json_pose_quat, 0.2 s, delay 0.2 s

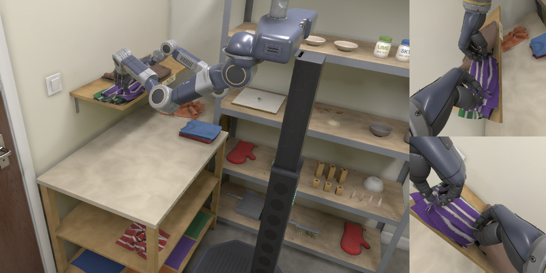R 691 -119 1189, 21 0 -98, 97 15 21, 0, tips 16 42 122, 21 57 125, 4 57 125, -13 55 122, -27 56 109. L 684 8 1188, 17 -5 -98, -49 86 -13, 4, tips 17 -39 124, 21 -57 125, 4 -59 125, -13 -53 122, -28 -55 110. Base. Camera -222 1259 1837, 31 -80 -50, -91 -40 7
{"right": {"position": [0.691, -0.119, 1.189], "rotation": [0.080, 0.649, 0.754, 0.070], "gripper": 0.000, "thumb": [0.016, 0.042, 0.122], "index": [0.021, 0.057, 0.125], "middle": [0.004, 0.057, 0.125], "ring": [-0.013, 0.055, 0.122], "little": [-0.027, 0.056, 0.109]}, "left": {"position": [0.684, 0.008, 1.188], "rotation": [0.078, -0.259, 0.962, -0.045], "gripper": 0.004, "thumb": [0.017, -0.039, 0.124], "index": [0.021, -0.057, 0.125], "middle": [0.004, -0.059, 0.125], "ring": [-0.013, -0.053, 0.122], "little": [-0.028, -0.055, 0.110]}, "base": [0.000, 0.000, 0.000]}

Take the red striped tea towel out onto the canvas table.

{"right": {"position": [0.688, -0.120, 1.189], "gripper": 0.034, "thumb": [0.015, 0.023, 0.124], "index": [0.021, 0.071, 0.126], "middle": [0.004, 0.071, 0.126], "ring": [-0.013, 0.072, 0.122], "little": [-0.027, 0.074, 0.110]}, "left": {"position": [0.682, 0.012, 1.188], "gripper": 0.036, "thumb": [0.015, -0.021, 0.125], "index": [0.021, -0.072, 0.125], "middle": [0.004, -0.073, 0.125], "ring": [-0.013, -0.073, 0.122], "little": [-0.028, -0.075, 0.109]}}
